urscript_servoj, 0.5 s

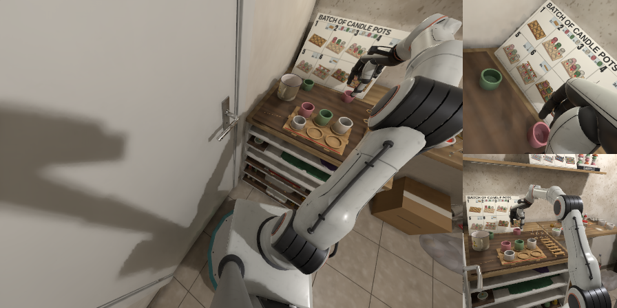R joints 26 34 63 4 61 -52, 770 -257 112, -1 1 -100, 100 2 -1, 47, tips 22 20 176, 21 113 178, 9 62 105, -14 57 94, -30 56 84. Torso joints 377. Camera 8 169 578, 50 11 -86, 21 -98 0
servoj([0.4546, 0.6006, 1.0945, 0.0771, 1.0559, -0.9070])
rq_move(168)
set_thumb([0.022, 0.020, 0.176])
set_index([0.021, 0.113, 0.178])
set_middle([0.009, 0.062, 0.105])
set_ring([-0.014, 0.057, 0.094])
set_little([-0.030, 0.056, 0.084])
set_torso([0.377])

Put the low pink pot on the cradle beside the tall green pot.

servoj([0.4788, 0.7871, 0.8670, 0.0674, 1.0830, -0.9071])
rq_move(167)
